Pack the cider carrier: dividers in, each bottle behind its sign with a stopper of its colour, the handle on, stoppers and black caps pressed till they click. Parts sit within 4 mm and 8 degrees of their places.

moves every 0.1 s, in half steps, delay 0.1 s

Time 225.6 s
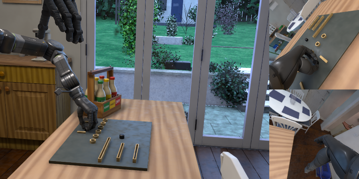C514 R456512417500600500585500447096t515488623i521606624m504606625r487607622l472604602e369500404 L448620558500600500411500546013t515468624i524441625m506439624r490460563l479460557e391543634

L498492499t501488497r500500497l500500498
L499466502e500480504
L504438509r500499497l500499498
L513420533
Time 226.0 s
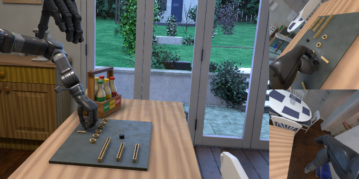C514 R456512417500600500585500447096t515488623i521606624m504606625r487607622l472604602e369500404 L449616558500600500411500546013t515469624i524442625m506440625r490460560l479460554e390542634

L522420560t501486496r500499497l500499498
L531426577
L537432586
L538440591r500499499l500499498
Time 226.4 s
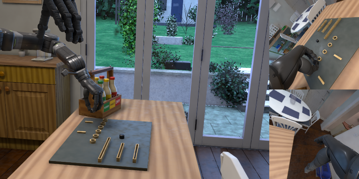C514 R456512417500600500585500447096t515488623i521606624m504606625r487607622l472604602e369500404 L454600572500600500411500546013t515469624i524442625m506440625r490459557l478459552e384534640

L538446591
L539450594
L539452594i498507497r499499499
L537452593
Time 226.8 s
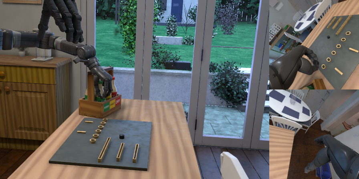C514 R456512417500600500585500447096t515488623i521606624m504606625r487607622l472604602e369500404 L463589592500600500411500546013t515469624i524442625m506440625r490458556l478458551e377530644

L536452594
L534452595
L534452595
L528450597e512490496
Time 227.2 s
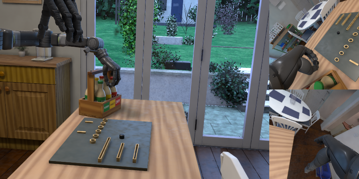C514 R456512417500600500585500447096t515488623i521606624m504606625r487607622l472604602e369500404 L471579612500600499411500546013t515469624i524441625m506440625r490457556l478458550e375529645

L523450598e513486494
L515450598503498499500
L506450597
L492448598
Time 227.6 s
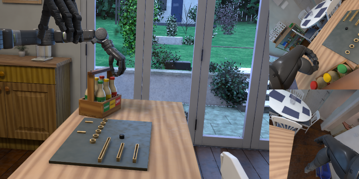C514 R456512417500600500585500447096t515488623i521606624m504606625r487607622l472604602e369500404 L476570631500600500411500545013t515469624i524441625m506440625r490457556l478458550e378526644

L476450598
L457454593
L449460584
L456476565
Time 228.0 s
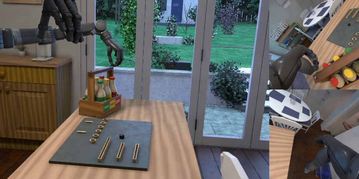C514 R456512417500600500585500447096t515488623i521606624m504606625r487607622l472604602e369500404 L470560655500600500411500545013t515469624i524441625m506440625r490457556l478458550e379524643

L470490542
L485498521500500500500
L494498506
hold
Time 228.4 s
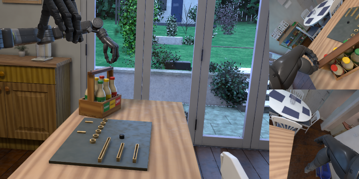C514 R456512417500600500585500447096t515488623i521606624m504606625r487607622l472604602e369500404 L465558663500600500411500545013t515469624i524441625m506440625r490457556l478458550e377524645

hold
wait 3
L498496496
hold
hold
